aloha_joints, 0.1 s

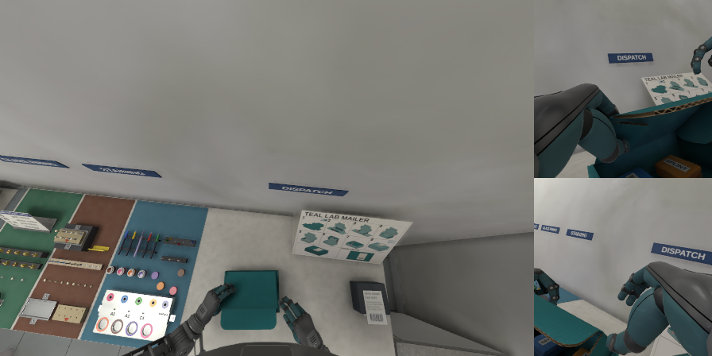R joints -37 46 -67 106 -125 -55 145, 57 -61 195, 44 53 -72, 77 18 61, 52, tips 15 13 124, 24 80 125, 6 81 125, -10 40 66. L joints -29 45 -60 84 34 61 1, 104 137 120, 41 -67 -61, -72 18 -67, 2, tips 11 -38 123, 19 -55 124, 4 -55 124, -10 -43 56. Torso joints 675. Base. Head 0 66. Camera 219 0 966, 41 0 -91, 0 -100 0
[-0.509, 0.792, -1.047, 1.467, 0.594, 1.058, 0.024, 0.02, 0.011, -0.038, 0.123, 0.019, -0.055, 0.124, 0.004, -0.055, 0.124, -0.010, -0.043, 0.056, -0.653, 0.811, -1.167, 1.850, -2.186, -0.956, 2.533, 0.54, 0.015, 0.013, 0.124, 0.024, 0.080, 0.125, 0.006, 0.081, 0.125, -0.010, 0.040, 0.066, 0.675, 0.000, 0.000, 0.000, 0.000, 1.151]

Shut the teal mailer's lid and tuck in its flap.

[-0.505, 0.792, -1.048, 1.465, 0.594, 1.050, 0.025, 0.00, 0.011, -0.069, 0.107, 0.020, -0.037, 0.116, 0.005, -0.043, 0.118, -0.010, -0.043, 0.056, -0.760, 0.751, -1.145, 1.862, -2.189, -1.068, 2.340, 0.54, 0.015, 0.014, 0.124, 0.024, 0.080, 0.125, 0.007, 0.081, 0.124, -0.010, 0.040, 0.065, 0.675, 0.000, 0.000, 0.000, 0.000, 1.151]
